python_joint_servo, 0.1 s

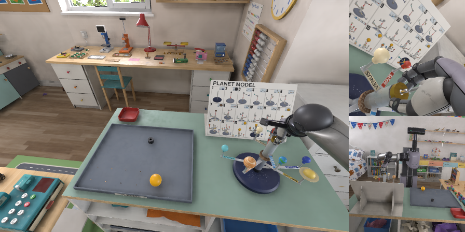R joints 121 94 74 115 -118 -85 58, 436 -417 1029, 0 0 -100, 77 -63 0, 21, tips 13 22 104, 20 56 105, 4 56 105, -8 35 48. Torso joints 762. Base. Head -8 41. Camera 135 -15 1443, 75 -10 -66, -14 -99 0
arm.servo_j([2.107, 1.649, 1.296, 2.008, -2.053, -1.486, 1.012])
arm.gripper.move(0.021)
arm.move_thumb(0.013, 0.022, 0.104)
arm.move_index(0.020, 0.056, 0.105)
arm.move_middle(0.004, 0.056, 0.105)
arm.move_ring(-0.008, 0.035, 0.048)
torso.move(0.762)
base.move(0.000, 0.000, 0.000)
head.move(-0.139, 0.714)

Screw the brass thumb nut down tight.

arm.servo_j([2.107, 1.652, 1.297, 2.008, -2.049, -1.482, 1.001])
arm.gripper.move(0.008)
arm.move_thumb(0.013, 0.025, 0.104)
arm.move_index(0.020, 0.054, 0.105)
arm.move_middle(0.005, 0.054, 0.105)
arm.move_ring(-0.008, 0.035, 0.047)
